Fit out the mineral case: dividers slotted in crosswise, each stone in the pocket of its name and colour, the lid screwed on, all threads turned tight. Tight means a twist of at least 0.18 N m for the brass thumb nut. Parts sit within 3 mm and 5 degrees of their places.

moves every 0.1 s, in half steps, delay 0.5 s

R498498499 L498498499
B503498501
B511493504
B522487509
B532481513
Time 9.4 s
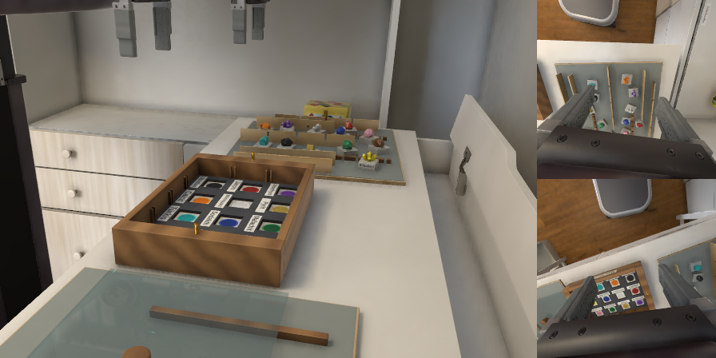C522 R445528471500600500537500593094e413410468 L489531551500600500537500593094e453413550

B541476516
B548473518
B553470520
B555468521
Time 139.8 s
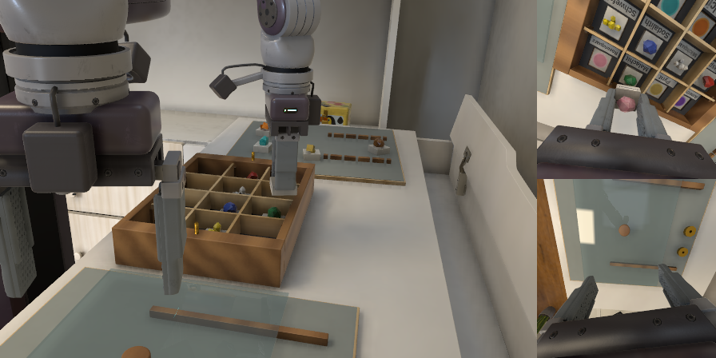C522 R467549325500600500600500505094e451430354 L503566411501600501501499600035e476456448

L497512497498502499500
L500504500
hold
hold
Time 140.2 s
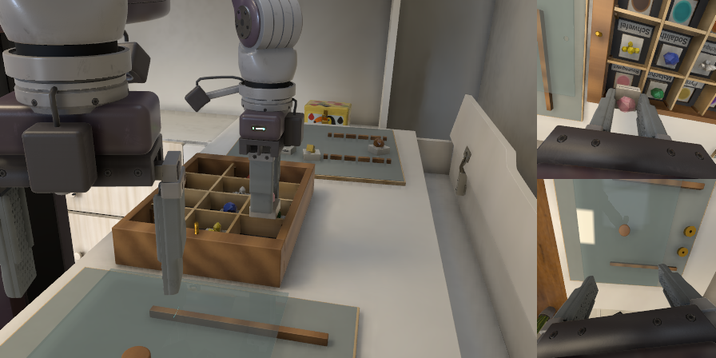C522 R467549325500600500600500505094e451430354 L498569401500600500521500598035e473462443

hold
hold
hold
L499498504
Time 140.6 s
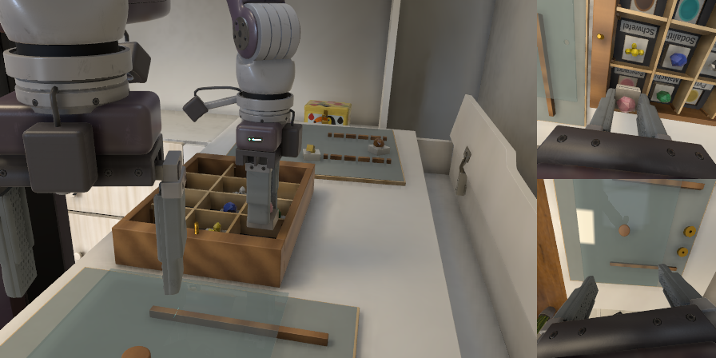C522 R467549325500600500600500505094e451430354 L498571400500600500522500597035e473464443

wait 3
L497508503
L497520503501500498500
L497528503
L499530502
L499526502
L499518502
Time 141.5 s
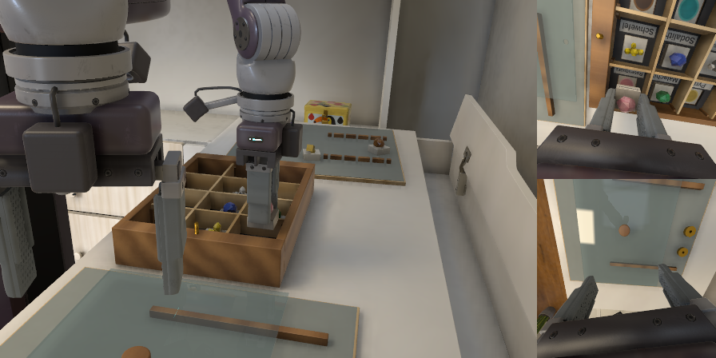C522 R467549325500600500600500505094e451430354 L498571400500600500522500597035e473465443

L499512502
L499510502
L499508504
L499506504
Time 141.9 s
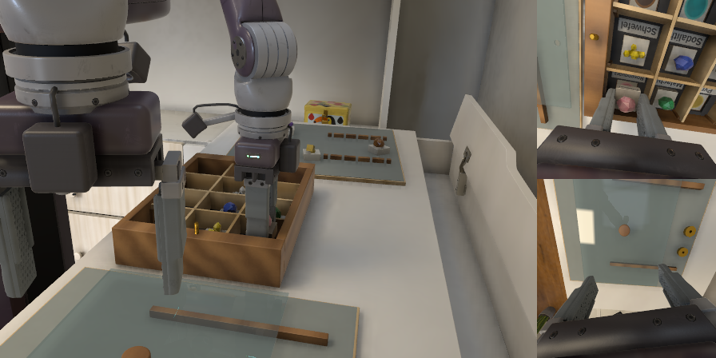C522 R467549325500600500600500505094e451430354 L498578400501600500522500598035e473471442

hold
hold
L499500502500500500510
L499500502500500500505
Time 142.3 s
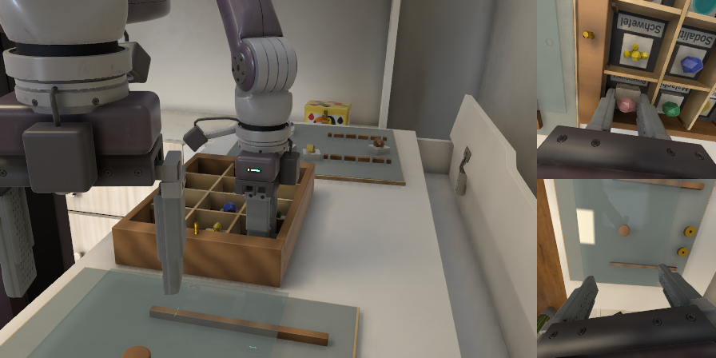C522 R467549325500600500600500505094e451430354 L498581400501600500522500597035e473473442

L499496504
L499472504
L497446501
L497432501
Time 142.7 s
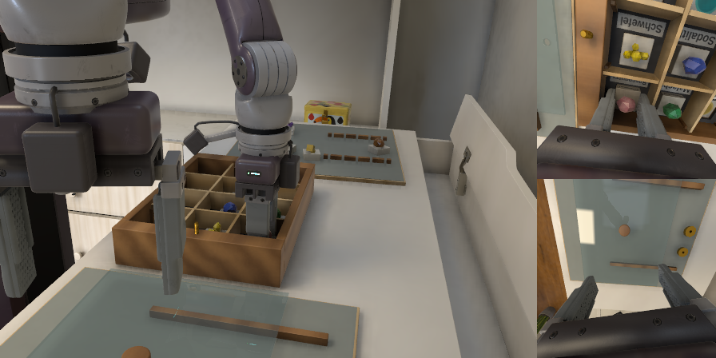C522 R467549325500600500600500505094e451430354 L498582400501600500522500598037e473474442

L500430506500502500500
L511446525502514501500
L525466548502528501500
L538482571500542500500
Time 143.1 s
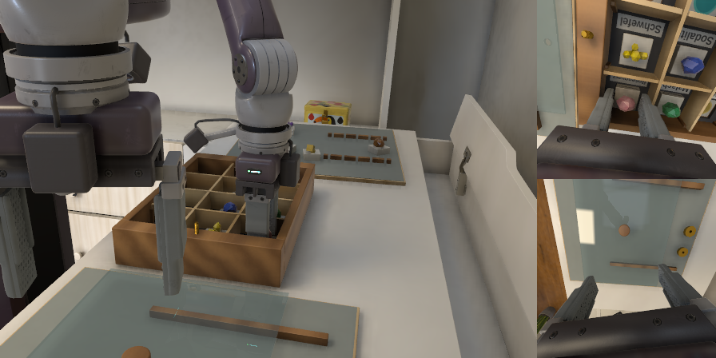C522 R468549325500600500600500505094e451430354 L498578400501600500522500598040e473468442

L549492589500552500512
L554496601502560501500e538482552
L555498604502562501500e537488556
L557498604502564501500
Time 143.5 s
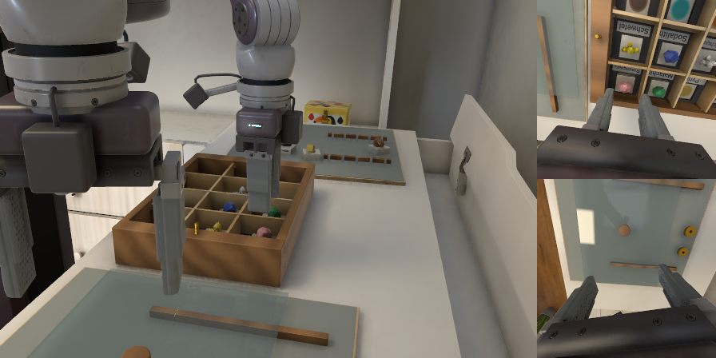C522 R467549325500600500600500505094e451430354 L499566404501600500529500596040e474457446

L558498607503564499500
L558498607501564498500
L558498607501562498500
L558500607503562499500
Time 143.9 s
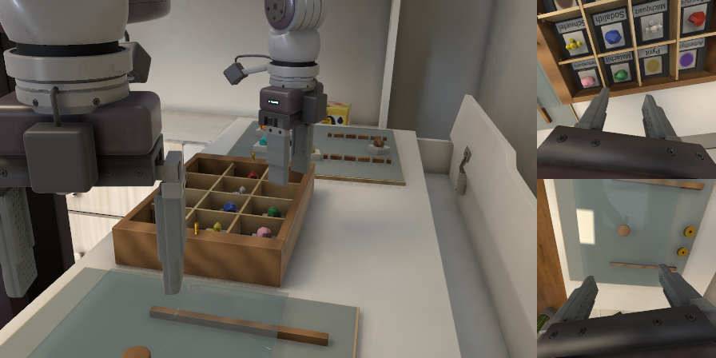C522 R468549325500600500600500505094e451430354 L510564423500600500565500576052e482452457

L558500607503564499500
L559498605501564498500
L559498605501562498500
L559498605503562499500
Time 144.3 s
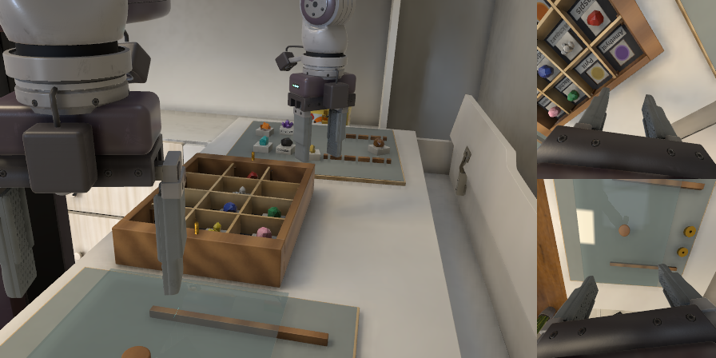C522 R467549325500600500600500505094e451430354 L523564446500600499593500537052e491450471

L558500607503564499500
L558500607501564498500
L559502605501562498500
L557504602503560499500
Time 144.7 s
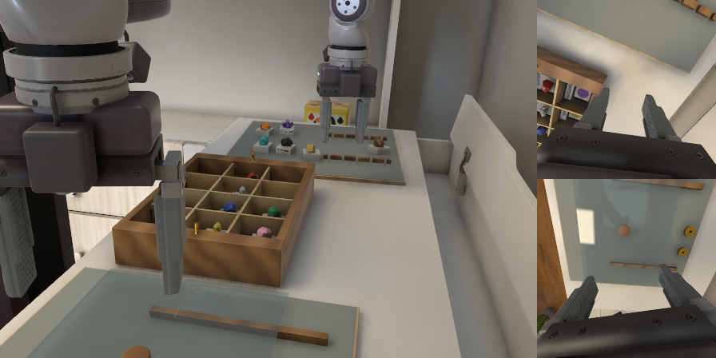C522 R467549325500600500600500505094e451430354 L536564469500600499599500490052e498450485

L555506597503558499500
L548510587501552498500
L541516574501544498500
L531524554501532498500
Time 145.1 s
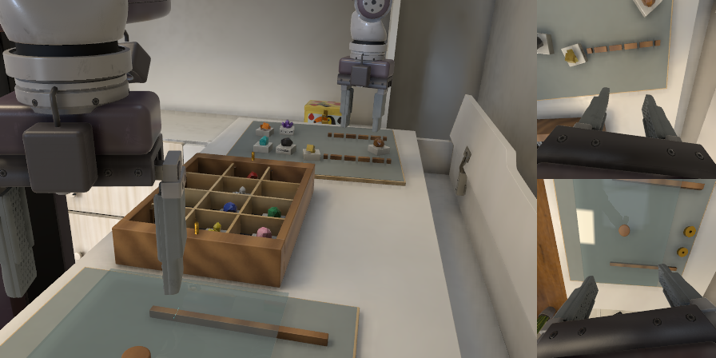C522 R467549325500600500600500505094e451431354 L549564492500600499584500445052e505455499

L518530535501520498500
L509528518501510498500
L503522505
L499512502
